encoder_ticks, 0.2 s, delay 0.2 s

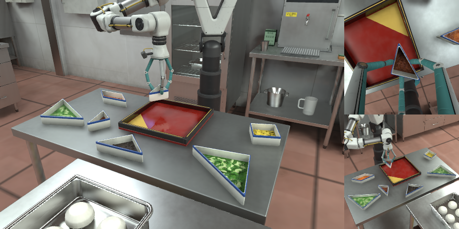R joints 27 67 -38 123 -113 94 34, 348 -273 113, 0 0 -100, -98 -20 0, 52, tips 0 -32 199, 29 17 199, -28 16 199. Torso joints 447. Base. Camera 1470 -212 531, -90 -1 -44, -1 100 -1
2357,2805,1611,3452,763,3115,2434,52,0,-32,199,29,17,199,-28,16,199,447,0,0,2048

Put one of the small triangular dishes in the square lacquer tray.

2295,2876,1630,3460,778,3043,2497,37,0,-17,195,6,4,192,-7,6,193,447,0,0,2048
